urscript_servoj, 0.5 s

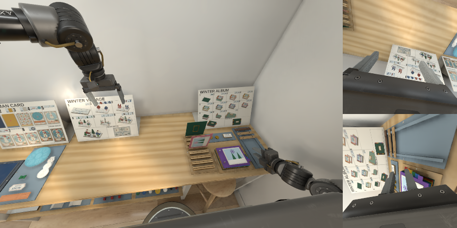R joints -24 87 -48 119 39 -28 -31, 368 -529 90, 78 -7 -62, -62 -18 -76, 27. L joints 124 22 -120 91 -75 31 154, 563 219 379, 0 0 -100, 0 100 0, 110. Torso joints 802. Base. Camera 131 -10 713, 69 -9 -72, -12 -99 0
servoj([-0.4199, 1.5265, -0.8382, 2.0815, 0.6842, -0.4942, -0.5449]) # right
rq_move(193) # right
servoj([2.1660, 0.3884, -2.0865, 1.5819, -1.3004, 0.5431, 2.6949]) # left
rq_move(0) # left
set_torso([0.802])
set_base([0.000, 0.000, 0.0000])

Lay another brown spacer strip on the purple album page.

servoj([0.0023, 1.4033, -0.5631, 1.9416, -0.5257, -0.6576, -0.0379]) # right
servoj([2.1655, 0.3875, -2.0870, 1.5796, -1.3004, 0.5443, 2.6935]) # left
set_base([0.000, 0.000, -0.0004])
